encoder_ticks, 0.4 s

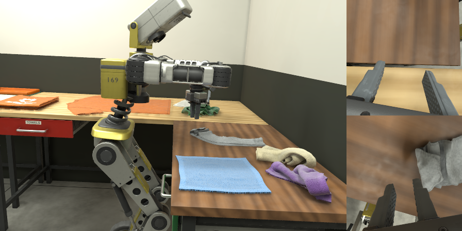R joints 89 3 -93 106 88 -88 73, 301 66 879, 0 0 -100, 51 -86 0, 26. L joints 82 79 -82 108 115 -83 -75, 368 291 919, -10 -46 -88, -98 22 0, 55. Torso joints 354. Base. Camera 135 -1266 1184, 5 97 -22, 100 -4 5
3057,2083,995,3257,3051,1047,2877,26,2980,2942,1118,3277,3362,1105,1194,55,354,0,0,2048

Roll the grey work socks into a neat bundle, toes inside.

3025,2179,1026,3296,3059,1097,2816,23,2980,2942,1118,3277,3362,1105,1194,55,354,0,0,2048
